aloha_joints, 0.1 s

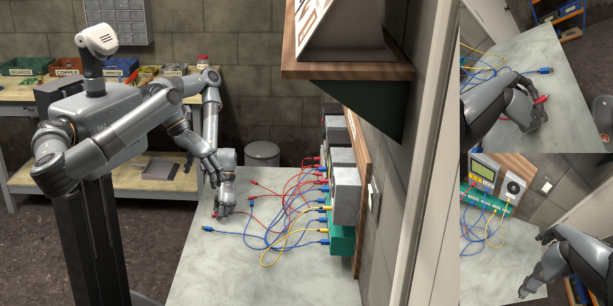R joints 80 59 -49 113 -113 95 -114, 502 -49 341, 0 0 -100, 100 0 0, 96, tips 17 -13 122, 29 106 123, 6 107 125, -18 107 121. L joints 18 90 -66 133 55 -19 19, 367 210 -2, -17 -13 -98, -73 69 3, 1, tips 27 -34 107, 25 -56 109, 6 -45 63, -13 -42 57. Torso joints 706. Base. Camera 1227 -996 1002, -50 74 -45, 84 54 -3
[0.321, 1.577, -1.145, 2.323, 0.964, -0.337, 0.330, 0.01, 0.027, -0.034, 0.107, 0.025, -0.056, 0.109, 0.006, -0.045, 0.063, -0.013, -0.042, 0.057, 1.390, 1.021, -0.849, 1.968, -1.971, 1.658, -1.993, 1.00, 0.017, -0.013, 0.122, 0.029, 0.106, 0.123, 0.006, 0.107, 0.125, -0.018, 0.107, 0.121, 0.706, 0.000, 0.000, 0.000]

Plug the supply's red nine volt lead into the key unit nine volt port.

[0.322, 1.576, -1.146, 2.322, 0.964, -0.338, 0.329, 0.00, 0.027, -0.051, 0.097, 0.024, -0.039, 0.097, 0.006, -0.045, 0.063, -0.013, -0.041, 0.057, 1.390, 1.021, -0.849, 1.967, -1.971, 1.658, -1.993, 1.00, 0.017, -0.013, 0.122, 0.029, 0.106, 0.124, 0.006, 0.107, 0.125, -0.018, 0.107, 0.121, 0.706, 0.000, 0.000, -0.001]
